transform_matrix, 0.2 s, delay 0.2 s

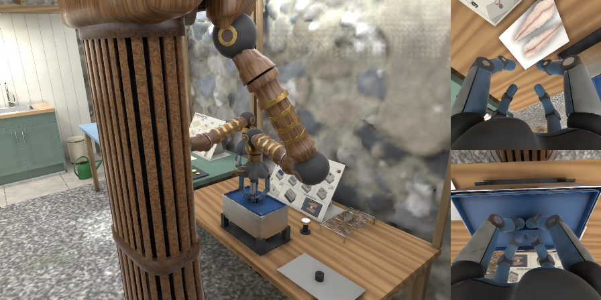R 368 -38 183, -1 1 -100, 79 61 -1, 13, tips 0 -17 177, 16 -2 176, -2 16 176, -16 2 176. L 566 194 189, 0 0 -100, 5 -100 0, 66, tips 0 43 178, 43 0 179, 0 -43 179, -42 0 179. Base. Camera -583 -957 862, 62 72 -32, 75 -66 -4
right matrix: -0.608 0.794 -0.014 0.368 0.794 0.608 0.008 -0.038 0.015 -0.006 -1.000 0.183; gripper: 0.013; thumb: 0.000 -0.017 0.177; index: 0.016 -0.002 0.176; middle: -0.002 0.016 0.176; ring: -0.016 0.002 0.176
left matrix: 0.999 0.049 0.002 0.566 0.049 -0.999 -0.002 0.194 0.002 0.003 -1.000 0.189; gripper: 0.066; thumb: 0.000 0.043 0.178; index: 0.043 0.000 0.179; middle: 0.000 -0.043 0.179; ring: -0.042 0.000 0.179
base: 0.000 0.000 0.000

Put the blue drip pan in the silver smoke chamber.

right matrix: -0.608 0.794 -0.008 0.368 0.794 0.608 0.014 -0.038 0.016 0.002 -1.000 0.127; gripper: 0.000; thumb: -0.003 -0.002 0.168; index: -0.002 0.013 0.164; middle: 0.013 -0.001 0.165; ring: 0.003 -0.012 0.164
left matrix: 0.999 0.049 0.003 0.566 0.049 -0.999 -0.002 0.195 0.002 0.002 -1.000 0.189; gripper: 0.067
